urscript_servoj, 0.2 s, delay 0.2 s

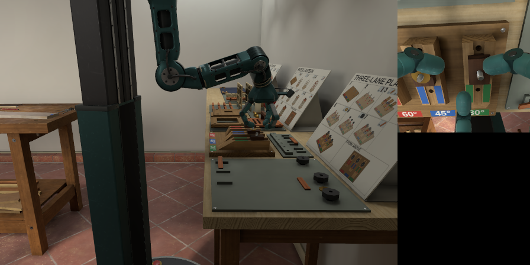R joints -14 -4 111 32 -81 129, 369 134 79, 0 1 -100, -39 -92 -1, 47, tips 0 -32 136, 27 16 136, -28 16 136. Torso joints 841. Base. Camera 356 -823 321, -21 94 -26, 98 21 -1
servoj([-0.2473, -0.0742, 1.9396, 0.5566, -1.4214, 2.2585])
rq_move(174)
set_thumb([0.000, -0.032, 0.136])
set_index([0.027, 0.016, 0.136])
set_middle([-0.028, 0.016, 0.136])
set_torso([0.841])
set_base([0.000, 0.000, 0.0000])

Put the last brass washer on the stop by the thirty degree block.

servoj([-0.0020, -0.0351, 1.8993, 0.5259, -1.3975, 2.2969])
set_index([0.028, 0.016, 0.136])
set_middle([-0.027, 0.016, 0.136])
set_base([0.000, 0.000, 0.0005])
